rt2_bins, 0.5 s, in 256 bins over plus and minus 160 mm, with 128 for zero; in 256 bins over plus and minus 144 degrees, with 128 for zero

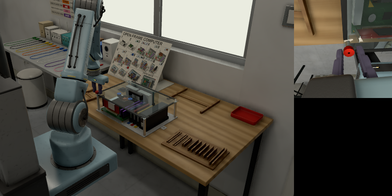R 389 299 114, 0 0 -100, 17 -99 0, 28. Base. Camera -356 -781 742, 64 62 -46, 70 -72 0

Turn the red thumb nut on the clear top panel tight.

0 120 121 128 128 128 184 156 128 128 128
